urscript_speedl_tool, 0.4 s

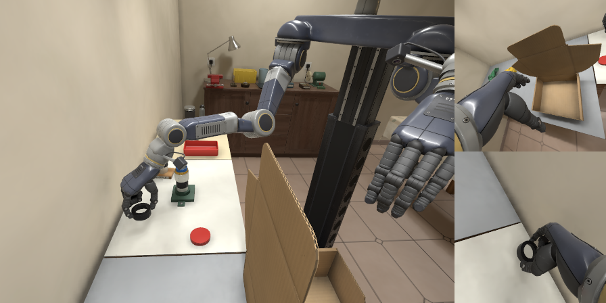R -220 474 510, 0 100 -1, -79 0 -62, 29, tips 15 16 124, 16 77 125, 7 43 69, -10 40 61, -21 40 55. L 260 198 288, 0 100 0, 79 0 61, 96, tips 15 12 123, 21 -106 124, 4 -106 125, -13 -107 122, -28 -104 102. Base. Camera 1342, 2 47 88, 100 -5 0

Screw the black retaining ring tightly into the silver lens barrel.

speedl(in_tool([-0.078, -0.184, -0.165, 0.00, 0.00, 0.00]), a=5) # right
rq_move(217) # right
set_thumb([0.000, 0.000, 0.000]) # right
set_index([0.000, 0.000, 0.000]) # right
set_middle([0.000, 0.000, -0.009]) # right
set_ring([0.000, 0.003, -0.009]) # right
set_little([-0.002, 0.000, -0.007]) # right
speedl(in_tool([0.000, 0.000, 0.000, 0.00, 0.00, 0.00]), a=5) # left
rq_move(0) # left
set_thumb([0.000, 0.000, 0.000]) # left
set_index([0.000, 0.000, 0.000]) # left
set_middle([0.000, 0.000, 0.000]) # left
set_ring([0.000, 0.000, 0.000]) # left
set_little([0.000, 0.000, 0.000]) # left
set_base([0.000, 0.000, 0.000])
